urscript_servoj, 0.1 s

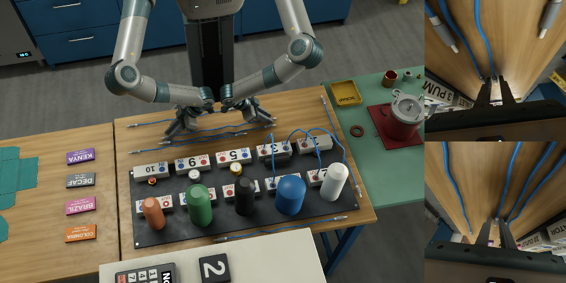R joints 79 21 -127 109 67 -97 6, 465 -264 817, 3 -64 -77, 100 5 0, 23. L joints 82 6 -130 101 80 -92 11, 462 165 817, -1 64 -77, -100 0 1, 23. Torso joints 794. Base. Camera 1499 -174 2326, -54 5 -84, 16 99 -5
servoj([1.3856, 0.3729, -2.2154, 1.9091, 1.1739, -1.6847, 0.1015]) # right
rq_move(209) # right
servoj([1.4340, 0.1092, -2.2638, 1.7614, 1.4003, -1.5992, 0.1933]) # left
rq_move(210) # left
set_torso([0.794])
set_base([0.000, 0.000, 0.0000])

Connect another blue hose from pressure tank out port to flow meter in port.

servoj([1.3819, 0.3711, -2.2162, 1.9064, 1.1708, -1.6828, 0.1030]) # right
servoj([1.4261, 0.1128, -2.2574, 1.7585, 1.3922, -1.6083, 0.1905]) # left
set_base([0.000, 0.000, -0.0001])
